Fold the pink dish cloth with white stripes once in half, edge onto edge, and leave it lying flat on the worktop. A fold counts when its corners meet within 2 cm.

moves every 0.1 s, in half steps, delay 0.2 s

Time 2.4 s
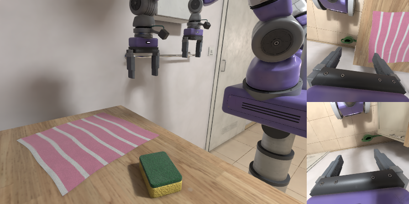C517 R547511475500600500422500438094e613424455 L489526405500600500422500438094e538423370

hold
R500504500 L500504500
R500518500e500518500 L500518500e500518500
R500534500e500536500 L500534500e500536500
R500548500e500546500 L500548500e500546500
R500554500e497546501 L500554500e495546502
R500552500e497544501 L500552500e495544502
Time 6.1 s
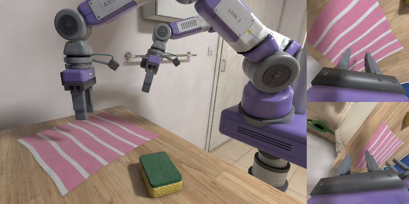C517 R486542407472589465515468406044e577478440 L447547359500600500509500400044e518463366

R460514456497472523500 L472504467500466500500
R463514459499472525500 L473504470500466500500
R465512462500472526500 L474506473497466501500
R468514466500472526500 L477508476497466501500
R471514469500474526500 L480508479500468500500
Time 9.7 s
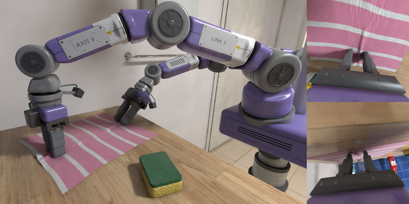C517 R468564388451564440577500437034e568510439 L434566346499600500578500437034e504488363

R502510501501500498490 L499510502500500500490
R500510500501500498490
R500510500501500498490
R501510498503498499493 L500510500501500498490
R501510498503498499493 L500510500501500498490
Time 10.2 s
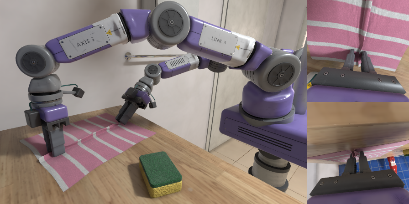C517 R468564389451563440577500436008e568510439 L434566346499600500578500437019e504488363

L498510499500500500493
L500510500500502500493
hold
hold
hold
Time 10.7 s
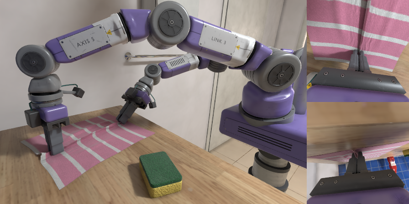C517 R468564389451564440577500437006e568510439 L434566346499600500577501436007e504488363

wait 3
R500492500 L500492500
R500472500 L500472500
R497448503505500504500 L497448503505498504500
R498432506508500507495 L495430507507500509495
R496422511510500513500 L493422512510500513500
R491420516512500513500 L491420518511500515500
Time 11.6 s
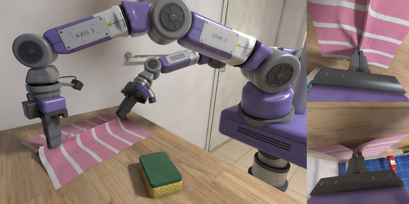C517 R468554389450564442577504437004e569503440 L434557347497600503577504437005e507482362

R486420520514500514500 L488420519513500516500
R485420522511500515500 L485420522513500516500
R483426521509500514500 L483426521512500513500
R483434521510500513500 L482434523509500510500
R484448517509500510500 L484448519507500509500
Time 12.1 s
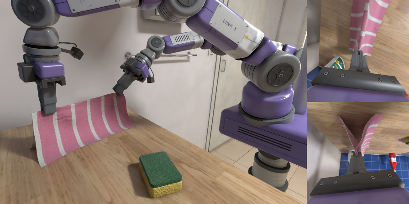C517 R464534394441563449576521438002e572490441 L430536352483598513575522438003e513471361

R488462514506500507500 L488464514506500507500
R494480509 L494480509
hold
R498500499
hold
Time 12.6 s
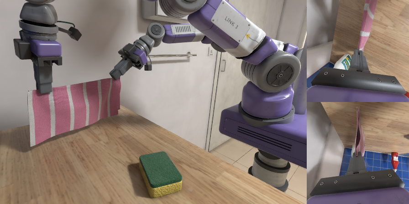C517 R462525397438562452575527439002e572488439 L428527355479596517574527439003e513470361

hold
hold
hold
hold
hold
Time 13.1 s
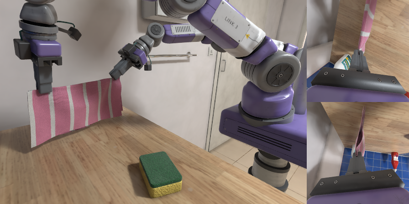C517 R462525397438562452575527439002e572488439 L428527355479596517574527439003e513470361

hold
hold
hold
hold
hold
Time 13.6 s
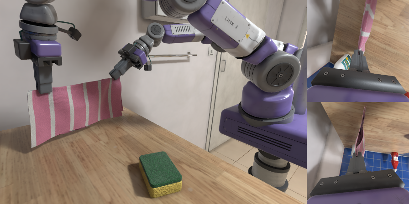C517 R462525397438562452575527439002e572488439 L428528355479596517574527439003e513470361

hold
hold
R515506489503500503500 L514506486503500503500
R532514474504500506500 L532514474504500506500
R549520464505500509500 L550520462507500509500
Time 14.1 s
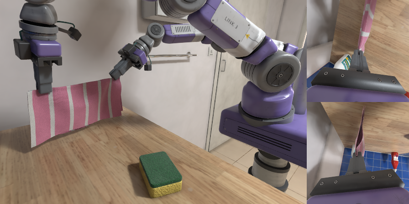C517 R464526396437562452574529440002e573487440 L429529353477596518574529440003e515468360

R558526458507500509500 L556526456506502511500
R559534455509500510500 L557532454506502511500
R558540452507500509500 L557538454507500509500
R557544454507500509500 L555542455510500508500
R554548457508500507500 L554546457509500510500
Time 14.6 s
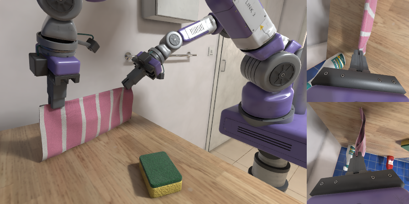C517 R477533385432559456571538441002e580472441 L443536343469592524571539441003e527456354

R551552458510500508500 L551550458507500509500
R549554459509500510500 L548554461507500509500
R545554462507500509500 L545556462508500507500
R545558464507500509500 L545558464508500507500
R541562467508500507500 L542558465507500509500
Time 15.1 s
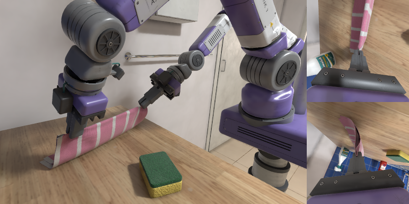C517 R492548374427556460568549445002e583465425 L457551331462587531567549445003e531455346

R538560470506500507500 L539558468505500509500
R531550476 L530548473
R522536483 L522536483
R510518491502500501500 L512518492
R503506497
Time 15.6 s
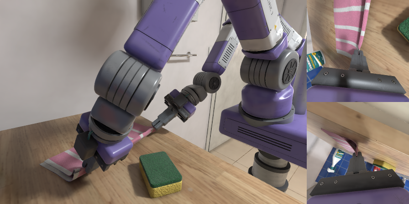C517 R499560367425554462566553446002e583469412 L465563325458584533565554446003e531460339

hold
hold
R500500500500500500516 L500500500500502500515
hold
hold
hold
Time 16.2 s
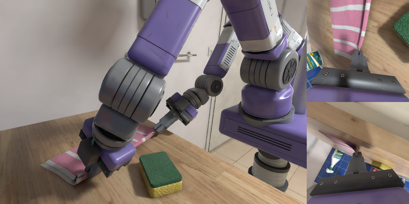C517 R500561367425554462565554446002e583469411 L466563325458584534564554446004e530460339

hold
hold
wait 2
R509492504 L503488497
R518482509 L509472493
R523468512500498496500 L513456488497498497500
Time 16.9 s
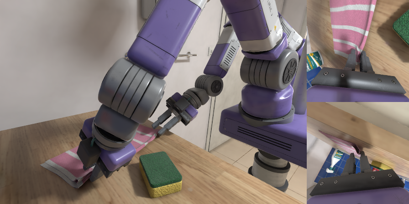C517 R500561367425554462565554446018e583468411 L466563324458584534564554446018e531460339

R523456512503498488500 L515446489495500491500
R520440508504498480500 L512434492489500485500
R517432505505496472500 L510426491483500478500
R513424505506494468500 L507420492480500475500
R509422504507494466500 L507420494480500475500
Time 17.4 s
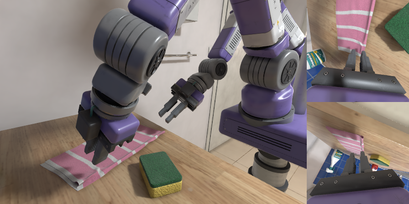C517 R507546370436567462575543450018e591457418 L469545321469592525570540441018e537452345

R506428502506496470500 L504428495483500478500
R504442500505496476500 L501440496486500481500
R503458499504496480500 L501458498488500487500
R500472500503498486500 L500472500491500490500
R500486500501500492500 L500486500
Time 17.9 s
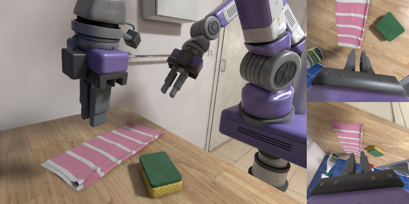C517 R508530370453580463584529454018e595452425 L470530321484598512575520437018e540447350

hold
hold
L500500500
hold
hold
